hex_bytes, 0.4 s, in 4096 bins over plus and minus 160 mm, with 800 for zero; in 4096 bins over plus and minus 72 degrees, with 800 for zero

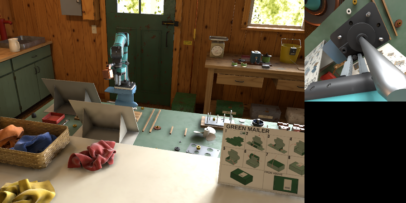R -234 684 1814, 0 100 0, 82 0 -58, 17. Base. Camera 967, 1 41 91, 100 -2 0

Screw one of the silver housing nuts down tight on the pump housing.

8048157F880A807624D84800800800
